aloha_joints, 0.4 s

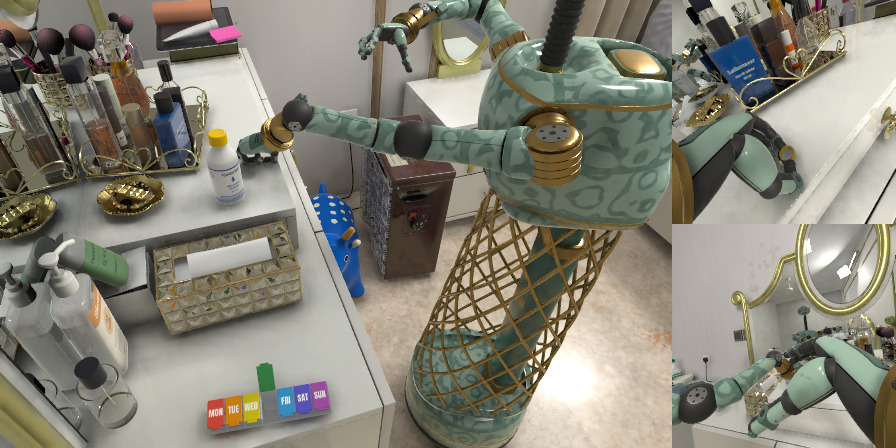R joints 147 83 43 130 -13 -20 -12, 341 -92 1208, -8 91 -41, 87 27 42, 81, tips 13 -10 103, 18 89 104, 3 90 105. L joints 75 -24 -141 40 -29 66 -170, 600 33 1026, 4 -37 -93, -99 -12 0, 9, tips 14 -23 90, 15 -53 91, 5 -37 59. Torso joints 749. Camera 342 823 1614, 9 -72 -69, -99 -11 -1
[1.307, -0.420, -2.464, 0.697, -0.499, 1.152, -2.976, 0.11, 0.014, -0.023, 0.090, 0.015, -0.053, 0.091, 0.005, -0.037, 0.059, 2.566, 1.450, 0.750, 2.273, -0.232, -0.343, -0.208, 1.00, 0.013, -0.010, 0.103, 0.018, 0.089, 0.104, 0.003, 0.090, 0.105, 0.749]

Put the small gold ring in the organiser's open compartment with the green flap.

[1.303, -0.432, -2.467, 0.725, -0.508, 1.168, -2.970, 0.06, 0.014, -0.025, 0.089, 0.016, -0.049, 0.091, 0.005, -0.037, 0.056, 2.566, 1.451, 0.749, 2.273, -0.233, -0.344, -0.208, 1.00, 0.013, -0.010, 0.103, 0.018, 0.089, 0.104, 0.003, 0.090, 0.105, 0.749]
